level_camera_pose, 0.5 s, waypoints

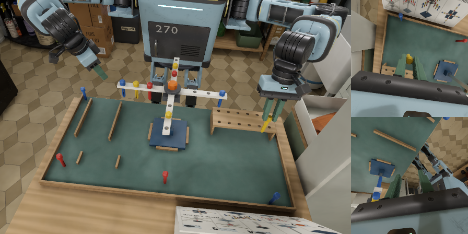R -227 540 670, 33 92 23, -57 0 82, 42. L 316 516 473, -2 96 -26, -100 0 8, 17. Base. Camera 1630, 5 75 66, 100 -7 0
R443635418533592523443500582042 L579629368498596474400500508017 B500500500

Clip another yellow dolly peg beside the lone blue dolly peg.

R420655432508596528404500530042 L552611385498597474400500508009
